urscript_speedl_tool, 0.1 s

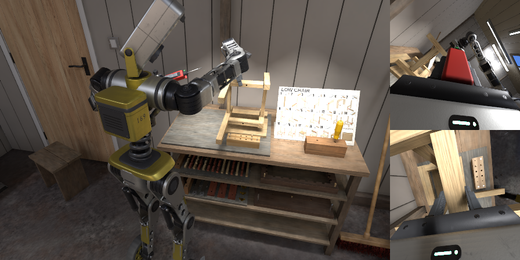R 227 531 1325, 32 94 -8, -24 -1 -97, 44. L -127 519 1419, 95 -30 -7, -25 -64 -73, 42. Base. Camera 1620, -2 53 85, 100 4 0

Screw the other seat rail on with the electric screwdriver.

speedl(in_tool([-0.013, 0.008, -0.093, 0.21, -0.02, -0.69]), a=5) # right
rq_move(175) # right
speedl(in_tool([0.185, 0.122, -0.116, -0.09, 0.49, 0.01]), a=5) # left
rq_move(181) # left
set_base([0.000, 0.000, 0.00])
